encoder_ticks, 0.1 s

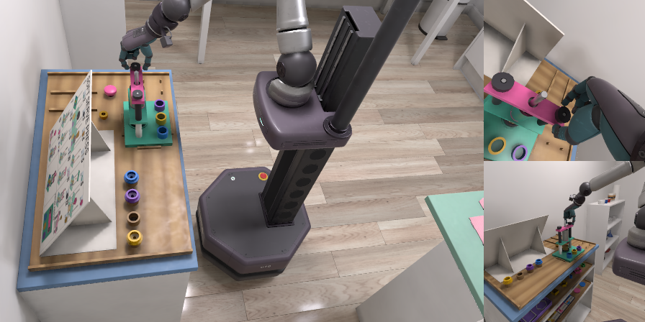R joints 77 42 77 114 -74 34 43, 520 -113 222, -2 -2 -100, 100 -6 -1, 23, tips 15 21 125, 15 74 125, 6 43 74, -10 40 66, -21 39 59. Torso joints 728. Base. Camera 546 880 1116, -25 -55 -79, -97 19 17
2924,2528,2929,3341,1207,2436,2534,23,15,21,125,15,74,125,6,43,74,-10,40,66,-21,39,59,728,0,0,2048

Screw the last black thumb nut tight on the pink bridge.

2977,2731,3046,3275,1322,2535,2074,22,15,21,125,16,74,125,6,44,74,-10,41,65,-21,39,59,728,0,0,2048
